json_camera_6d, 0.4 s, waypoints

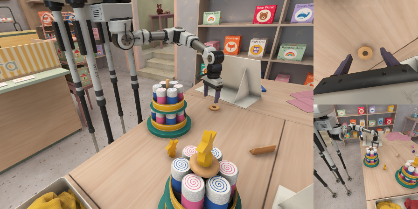R 306 -40 933, 5 87 48, -37 -43 82, 84. Base. Camera 1274, -6 -87 -49
{"arm": {"position": [0.306, -0.040, 0.933], "rotation": [-0.929, 0.220, -0.296, -0.365, -0.435, 0.823], "gripper": 0.084}, "base": [0.000, 0.000, 0.000]}

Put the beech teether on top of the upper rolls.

{"arm": {"position": [0.334, -0.012, 0.950], "rotation": [-0.929, 0.226, -0.293, -0.365, -0.430, 0.826], "gripper": 0.084}, "base": [0.000, 0.000, 0.000]}
